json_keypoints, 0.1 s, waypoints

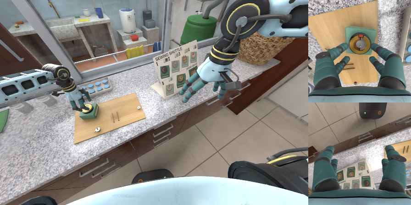R 351 -215 316, 0 0 -100, 0 100 0, 112, tips 19 -66 131, 19 66 131, -19 66 131, -19 -66 131. L 539 339 106, 0 0 -100, 100 7 0, 49, tips 18 32 131, 19 -33 131, -19 -33 131, -19 33 131. Base. Camera 128 -10 591, 60 -9 -79, -14 -99 0
{"right": {"points": [351.0, -214.8, 435.9, 350.8, -280.6, 315.9, 351.2, -148.9, 315.9], "thumb": [18.6, -65.9, 131.2], "index": [18.6, 65.7, 131.2], "middle": [-18.6, 65.7, 131.2], "ring": [-18.6, -65.7, 131.2]}, "left": {"points": [538.9, 338.6, 226.2, 573.1, 341.2, 106.1, 503.9, 336.4, 106.3], "thumb": [18.4, 32.2, 131.3], "index": [18.6, -33.4, 131.0], "middle": [-18.6, -33.0, 131.2], "ring": [-18.6, 33.1, 130.9]}, "base": [0.0, 0.0, 0.000]}

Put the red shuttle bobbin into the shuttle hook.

{"right": {"points": [351.0, -215.0, 435.9, 350.9, -280.7, 315.8, 351.3, -149.0, 315.9]}, "left": {"points": [539.1, 267.5, 233.0, 567.5, 269.7, 112.8, 509.2, 265.8, 113.1], "thumb": [18.4, 25.9, 131.2], "index": [18.6, -28.1, 130.5], "middle": [-18.6, -27.7, 130.7], "ring": [-18.6, 27.9, 130.4]}, "base": [-0.1, -0.2, 0.000]}
